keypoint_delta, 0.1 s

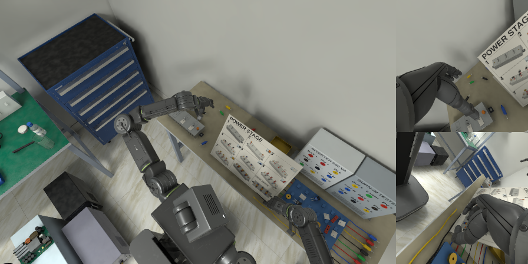R 282 1114 170, 7 99 10, -82 0 57, 18, tips 14 18 91, 14 60 92, 6 37 62, -8 34 55, -18 33 50. L -22 898 587, 0 100 0, -71 0 -70, 81, tips 13 10 103, 18 -89 104, 3 -90 105, -11 -90 102, -24 -88 86. Base. Camera 1211, -6 88 47, 100 7 0

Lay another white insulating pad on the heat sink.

R500500500504500498497500503t500500500i500500500m500500499l500500500 L500500500500500500500500500 B502459505
